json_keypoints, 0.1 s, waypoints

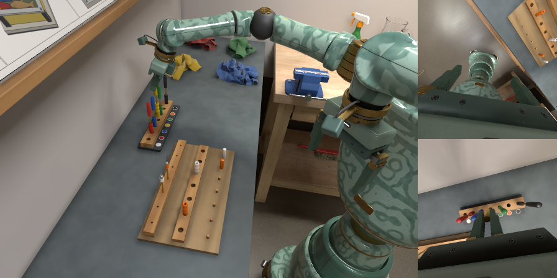R 530 -634 1046, 28 -19 -94, -57 -82 0, 13. L 349 -3 1199, 0 0 -100, 0 -100 0, 110. Base. Camera 737 231 1587, -33 -67 -67, -91 41 4
{"right": {"points": [496.7, -611.6, 1159.1, 539.4, -620.5, 1046.1, 521.0, -647.3, 1046.0]}, "left": {"points": [349.1, -3.2, 1318.9, 349.1, -68.1, 1198.9, 349.1, 61.9, 1198.9]}, "base": [0.0, 0.0, 0.000]}

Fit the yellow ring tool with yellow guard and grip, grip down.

{"right": {"points": [498.1, -612.3, 1148.2, 537.3, -626.8, 1035.2, 526.0, -643.3, 1035.2]}, "left": {"points": [348.6, -3.2, 1318.9, 348.5, -68.2, 1198.9, 348.5, 61.8, 1198.9]}, "base": [0.0, -0.5, 0.001]}
